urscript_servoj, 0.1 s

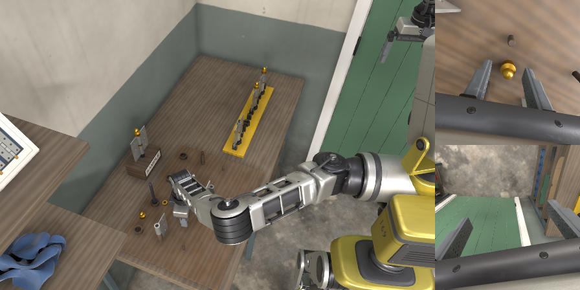R joints 151 -1 -126 60 -23 101 -134, 404 -4 477, 0 0 -100, 0 100 0, 110. L joints 79 131 -112 98 -86 59 -126, 62 619 32, 0 0 -100, -100 2 0, 46. Torso joints 426. Base. Camera -503 453 1082, 65 7 -76, 11 -99 0
servoj([2.6401, -0.0214, -2.2041, 1.0391, -0.3933, 1.7575, -2.3408]) # right
rq_move(0) # right
servoj([1.3739, 2.2851, -1.9497, 1.7137, -1.5085, 1.0331, -2.2052]) # left
rq_move(149) # left
set_torso([0.426])
set_base([0.000, 0.000, 0.0000])

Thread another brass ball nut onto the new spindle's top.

servoj([2.6396, -0.0209, -2.2044, 1.0405, -0.3936, 1.7563, -2.3407]) # right
servoj([1.3986, 2.2773, -1.9802, 1.7035, -1.5238, 1.0217, -2.2008]) # left
set_base([0.000, 0.000, -0.0001])
